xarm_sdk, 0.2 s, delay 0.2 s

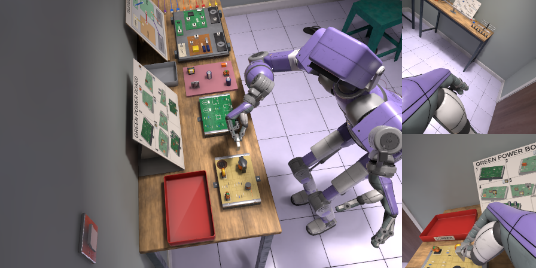R 481 -63 159, 24 73 -64, 95 -30 1, 0, tips 15 36 123, 17 52 125, 6 46 60, -10 44 54. L 352 422 361, 80 20 -57, 44 -83 34, 96, tips 15 12 123, 21 -106 124, 4 -106 125, -13 -107 122. Base. Camera 756 607 1197, -12 -57 -81, -95 31 -8
right.set_servo_cartesian([480.6, -62.8, 158.6, 179.3, -50.4, 72.9])
right.set_gripper_position(0)
right.move_thumb(14.9, 36.4, 123.4)
right.move_index(16.7, 51.6, 125.4)
right.move_middle(6.5, 45.8, 60.2)
right.move_ring(-10.1, 43.7, 54.0)
left.set_servo_cartesian([351.9, 421.8, 360.7, 149.0, -48.7, 52.5])
left.set_gripper_position(850)
left.move_thumb(15.0, 12.0, 123.1)
left.move_index(21.1, -105.6, 124.2)
left.move_middle(4.0, -106.2, 125.3)
left.move_ring(-12.6, -106.9, 121.5)
base.move(0.0, 0.0, 0.0)

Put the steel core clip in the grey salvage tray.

right.set_servo_cartesian([483.3, -169.3, 156.3, 179.0, -51.1, 63.2])
right.set_gripper_position(1)
right.move_thumb(18.9, 60.4, 113.4)
right.move_index(21.7, 25.6, 112.4)
right.move_middle(6.5, 45.8, 61.4)
right.move_ring(-10.1, 43.5, 55.2)
left.set_servo_cartesian([351.7, 421.7, 360.8, 149.0, -48.7, 52.5])
